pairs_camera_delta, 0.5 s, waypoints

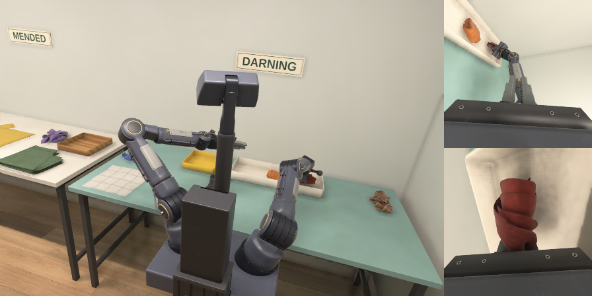R 492 188 1734, 12 47 87, -26 86 -43, 17. L 106 -11 1379, 88 10 47, 38 -76 -54, 9. Base. Camera 861, 8 -92 -40

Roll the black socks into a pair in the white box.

R: position x=-10 y=-5 z=+3 rotation rx=+0.0 ry=-0.1 rz=-0.2 grip=+38 | L: position x=+0 y=+0 z=+0 grip=+1 | base forward=+0 left=+0 turn_left=+0.0
